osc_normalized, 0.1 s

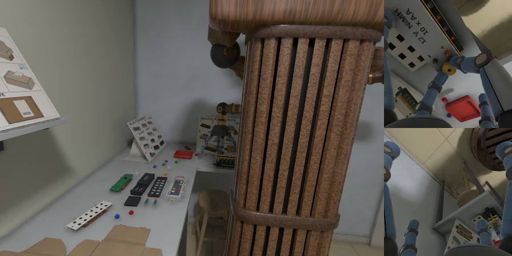R 428 -350 287, 0 0 -100, 0 100 0, 195, tips 0 -110 179, 109 0 179, 0 109 179, -109 0 179. L 472 203 101, 0 0 -100, -99 -13 0, 17, tips 0 18 178, 116 0 177, -5 -18 178, -115 0 177. Base. Camera -856 294 553, 97 7 -23, 9 -100 4

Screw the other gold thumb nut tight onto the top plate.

[0.000, 0.000, 0.000, 0.000, 0.000, 0.000, -1.00, 0.000, 0.000, 0.000, 0.000, 0.000, 0.000, 0.000, 0.000, 0.000, 0.000, 0.000, 0.000, 0.000, 0.000, 0.000, -0.001, 0.001, -0.046, 0.98, 0.000, 0.000, 0.000, 0.000, 0.000, 0.000, 0.000, 0.000, 0.000, 0.000, 0.000, 0.000, 0.000, 0.000, 0.000]
